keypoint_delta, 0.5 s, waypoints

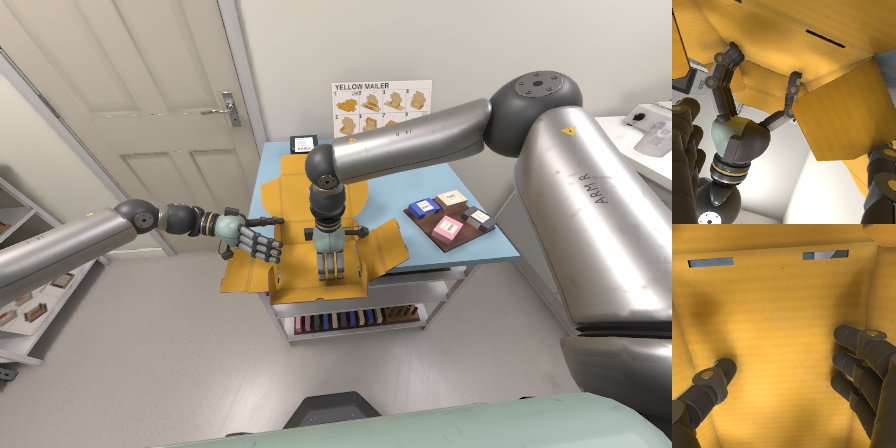R -17 531 356, 0 100 -1, 10 -1 -99, 79, tips 0 -49 145, 23 48 147, 0 48 147, -23 47 147. L -155 463 391, 95 31 5, -14 28 95, 126, tips 0 78 144, 23 -74 147, 0 -74 147, -23 -75 146. Base. Head -6 47. Camera 551, 0 73 68, 100 0 0

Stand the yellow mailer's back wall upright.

R501514496502499499501501508t500500501i500503500m500496500r500501501 L500496484506490500502486500t500493503i500500500m500500500r500500500 B500500500 E499501
